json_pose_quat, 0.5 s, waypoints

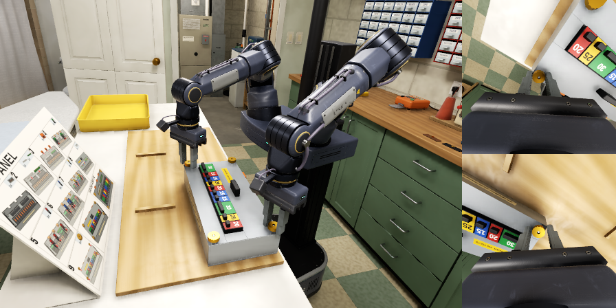R 545 112 92, -1 0 -100, 35 -94 0, 34. L 488 470 92, 0 0 -100, 23 -97 0, 27. Base. Camera 861 850 532, -48 -75 -45, -86 51 6
{"right": {"position": [0.545, 0.112, 0.092], "rotation": [0.001, -0.984, -0.180, 0.004], "gripper": 0.034}, "left": {"position": [0.488, 0.470, 0.092], "rotation": [0.000, -0.993, -0.114, 0.000], "gripper": 0.027}, "base": [0.000, 0.000, 0.000]}

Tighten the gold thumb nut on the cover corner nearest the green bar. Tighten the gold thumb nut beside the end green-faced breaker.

{"right": {"position": [0.545, 0.113, 0.091], "rotation": [-0.003, -0.961, -0.277, 0.003]}, "left": {"position": [0.487, 0.470, 0.091], "rotation": [-0.001, -0.976, -0.217, 0.001], "gripper": 0.035}}
